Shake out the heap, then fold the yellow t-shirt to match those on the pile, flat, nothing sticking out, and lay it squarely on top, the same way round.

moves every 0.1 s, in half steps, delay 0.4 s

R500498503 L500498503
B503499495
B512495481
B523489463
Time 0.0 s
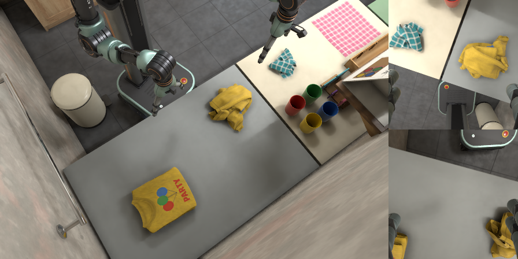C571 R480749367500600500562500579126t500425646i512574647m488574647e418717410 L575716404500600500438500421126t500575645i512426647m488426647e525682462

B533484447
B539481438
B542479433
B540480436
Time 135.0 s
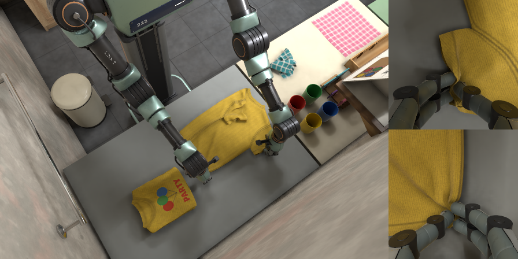C571 R514794304514599505555496417000t500492647i512505648m488507647e456721362 L584794331497600497484503599000t500508646i512494647m488495647e551701396

R493502510i500488494 L497502512
R493502510 L496502514
R493502510 L496502514
R493502510 L496502514
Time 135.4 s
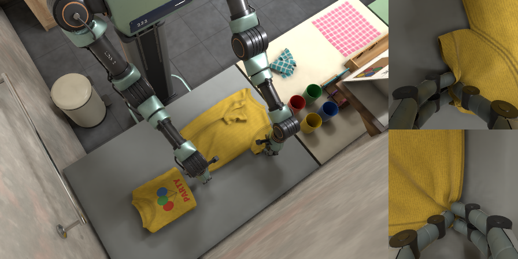C571 R514794304514599505555496417000t500493647i512505648m488507648e456721362 L584794331497600497484503599000t500507646i512494647m488494647e551703397

R493502510 L497502512
R495502508 L497502512
R495502508 L496502514
R493502510
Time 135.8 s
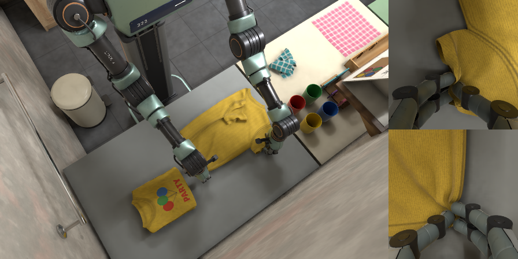C571 R513794305514599505555496417000t500493647i512506648m488507648e455722363 L583795332497600497484503599000t500507646i512494647m488494647e549706399

R493502510 L495502511
hold
hold
hold
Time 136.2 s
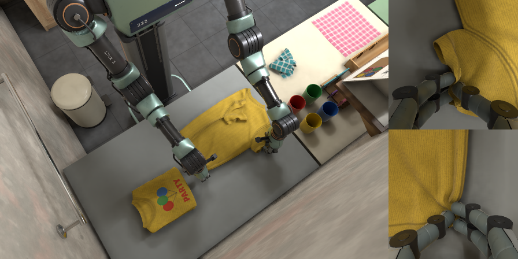C571 R512794306514599505555496417000t500493647i512506648m488507648e455723365 L583795334497600497484503599000t500507646i512494647m488494647e548708401

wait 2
R498496503 L496492509
R498488503503500499500 L495482511
R498482503504500498500 L493474510
R498480503504498498500t500511495i500490496m500492497 L492472509
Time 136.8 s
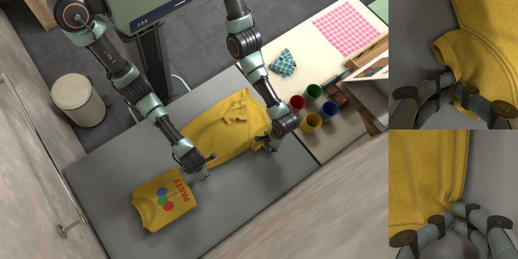C571 R512794307514599505555496417000t500493647i512506648m488507648e454723366 L583795335497600496484503599000t500507646i512494647m488494647e548709402

R496480502502498497500t500508497i500492497m500495498 L492472509
R499480502502500497500 L495472508
R499480502504500498500 L495474508
R499480502504500498500 L495476508
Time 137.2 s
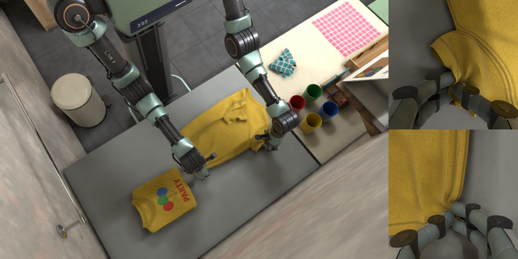C571 R512792307514599506555497417000t500493647i512506648m488506647e454724366 L583792336497600497484503599000t500507646i512494647m488494647e546712405

L496484507
hold
hold
R499498502
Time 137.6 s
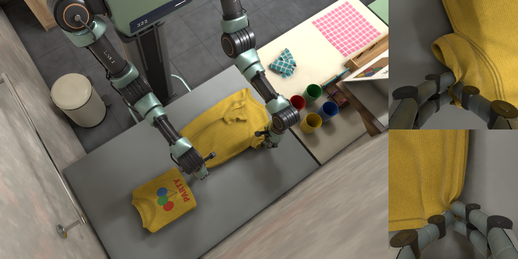C571 R512789307516598508556498417000t500493647i512506648m488506647e453724365 L581787337497600497484503599000t500507646i512494647m488494647e543715407

hold
hold
hold
hold
R499494502501500498500 L492484509501494503500
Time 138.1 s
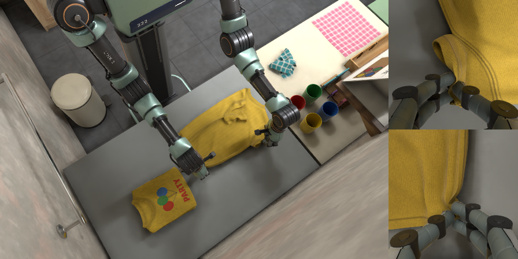C571 R512787307517598509556498417000t500493647i512506648m488506647e453724365 L581785338497600497484503599000t500507646i512494647m488494647e543716408

R499490502 L487472516499488504500
R496488502504500498500 L484468521499486504500
R496488502 L485470523501486506500
R496488502502500497500 L482472524501486506500
R496490502502500497500 L481476526501486506500
R495494504504500498500 L480484527501486506500
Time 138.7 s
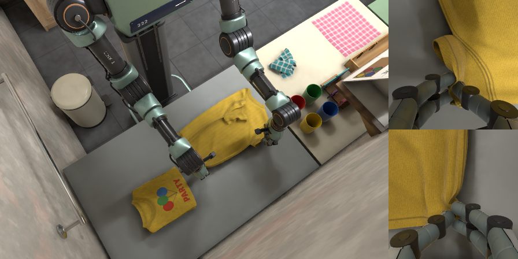C571 R512787307517598510556498417000t500493647i512506648m488506647e453724365 L580782339496600497480502598000t500507646i512494647m488494647e542717410

R495494504504500498500 L480488527501486506500
R494496506 L477494531498484506500
R493496507502500497500 L475498534498482506500
R492496512 L473498537496482507500
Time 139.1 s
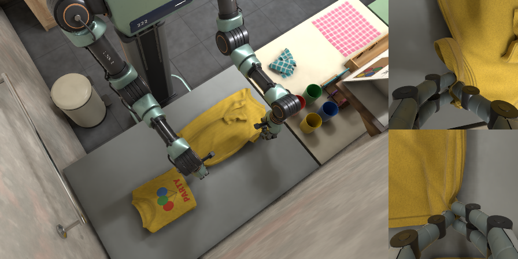C571 R511785308519597512556499417000t500493647i512506648m488506647e452724365 L576777344492600497471501596000t500507646i512494647m488494647e539721414

R488496514502500497500 L471498541496482507500
R487496516502500497500 L470498542496482507500
R486498517502500497500 L468498541498482506500
R487498516502500497500 L470498538498482506500
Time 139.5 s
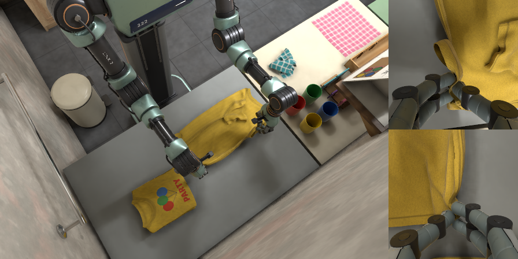C571 R510784309521597514556500417000t500493647i512506648m488506647e451725365 L572776350489599495460500592000t500507646i512494647m488494647e536724420

R487498516 L472500535497482508500
R488500514502500497500 L474504536496482507500
R488500514 L475506534497484505500
R487504513502500497500 L475510531498486503500
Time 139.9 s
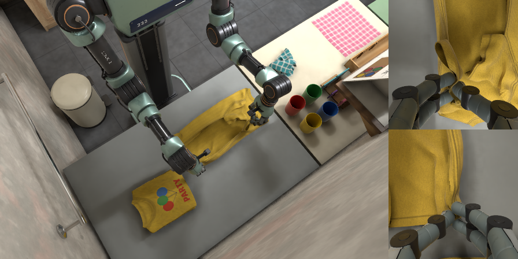C571 R508784312523596515556500417000t500493647i512506648m488506647e448726367 L566775358485598490448501586000t500507646i512494647m488494647e531729429

R488506514502500497500 L476516530498486503500
R488508514502500497500 L477520528495486504500
R488510514502500497500 L480522527495486504500
R490510512 L481522526498486503500
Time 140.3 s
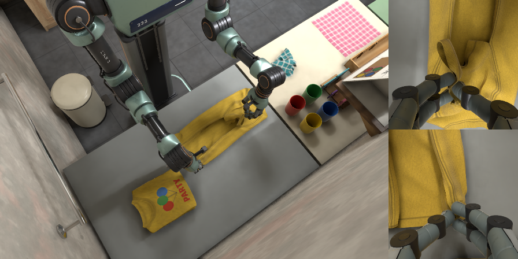C571 R506784314525595517555500417000t500493647i512506648m488506647e445728370 L561776365483598486438500578000t500507646i512494647m488494647e527731438

R490510512502500497500 L482520524498486503500
R491508511 L483518522496488502500
R491510511502500497500 L484518521496492502500
R492510509 L486518517498494503500
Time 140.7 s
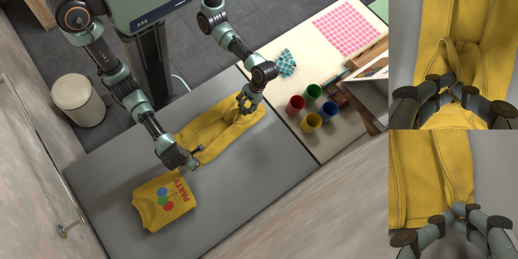C571 R504786317527595518555500417000t500493647i512506648m488506647e442729372 L556780370482597482430500572000t500507646i512494647m488494647e522732446

R492512509502500497500 L487520516498494503500
R495512508 L488520514497494501500
R495512508502500497500 L491518513497494501500
L493510510
